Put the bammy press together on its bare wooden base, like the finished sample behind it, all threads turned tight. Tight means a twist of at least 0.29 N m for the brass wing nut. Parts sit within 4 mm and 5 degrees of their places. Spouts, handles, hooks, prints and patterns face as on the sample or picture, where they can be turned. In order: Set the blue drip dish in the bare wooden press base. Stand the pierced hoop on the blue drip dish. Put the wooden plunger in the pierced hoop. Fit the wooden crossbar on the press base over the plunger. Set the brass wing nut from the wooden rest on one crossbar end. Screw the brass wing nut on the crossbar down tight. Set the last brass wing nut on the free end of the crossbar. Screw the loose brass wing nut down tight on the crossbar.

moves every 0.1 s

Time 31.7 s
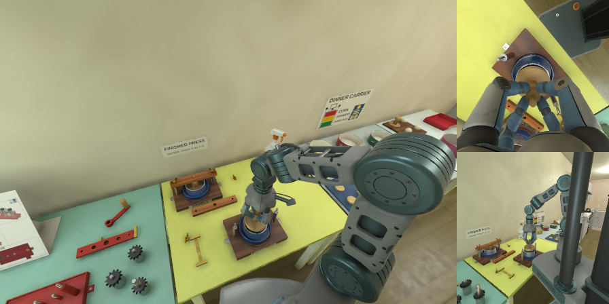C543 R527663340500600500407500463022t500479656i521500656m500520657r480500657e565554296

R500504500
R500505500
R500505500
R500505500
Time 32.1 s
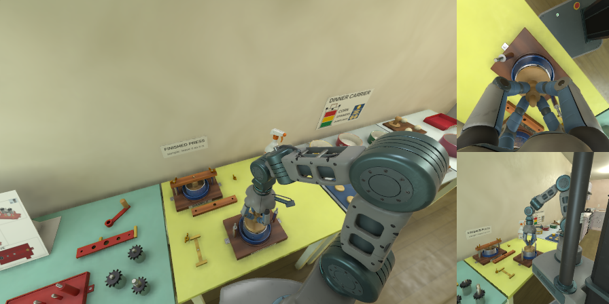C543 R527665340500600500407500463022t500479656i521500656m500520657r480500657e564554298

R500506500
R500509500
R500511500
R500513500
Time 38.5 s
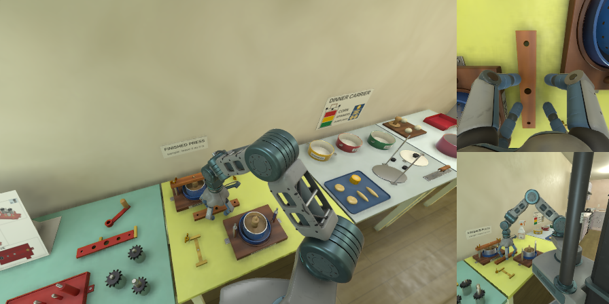C543 R487692361500600500460500408068t500456658i543500657m500543658r456500657e525575328

R499501506r501500500
R499503507
R499505505t500501500
R499507503
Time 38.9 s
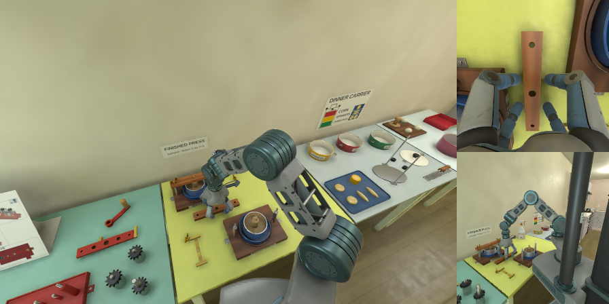C543 R486694364500600500460500408068t500456658i543500657m500543658r457500657e524577329

R499506501
R500504500
hold
hold
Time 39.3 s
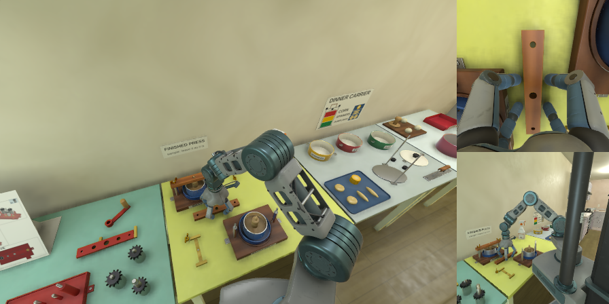C543 R486695364500600500460500408068t500457658i543500657m500543658r457500657e523578330

Rt500506500i494500500m500494500r506500500
Rt500512500i488500500m500488500r512500500
Rt500512500m500488500r512500500
Ri488500500m500488500r511500500
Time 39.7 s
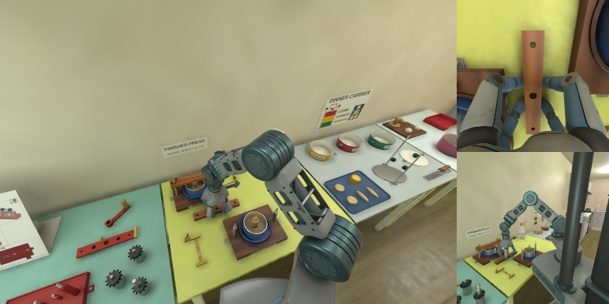C543 R486695364500600500460500408050t500466658i535500658m500535658r466500658e523578330

Rt500504498i495500498m500495498r505500498
Rt500511495i484500493m500483493r516500493
Rt500518492i473500487m500473487r527500487
Rt500520491i470500485m500469485r530500485
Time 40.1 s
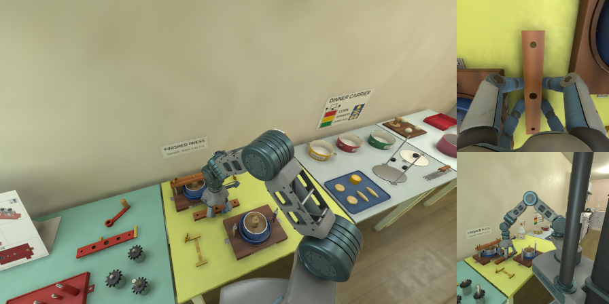C543 R486695364500600500460500408046t500468657i533500657m500533657r468500657e523578330

Ri471500486
Rm500471486r528500486
hold
hold
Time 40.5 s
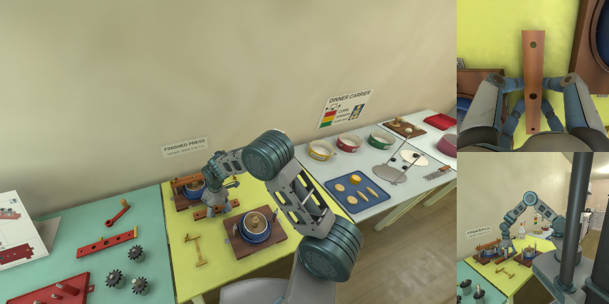C543 R486695364500600500460500408046t500468656i533500657m500533657r468500657e523578330

R500494500
R500487499
R502476498
R505465497
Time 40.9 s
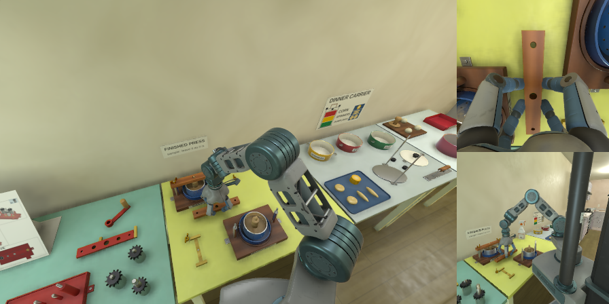C543 R487688363500600500460500408046t500468656i533500657m500533657r468500657e525575328

R512456494
R519452489
R527453484
R532457481
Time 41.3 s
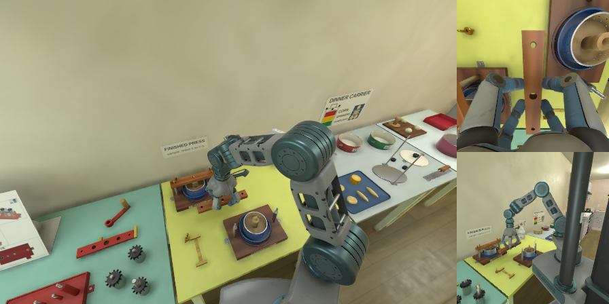C543 R496669358499600501460500408046t500468656i533500657m500533657r468500657e537564319

R538463478
R541468476
R544475474
R546482473
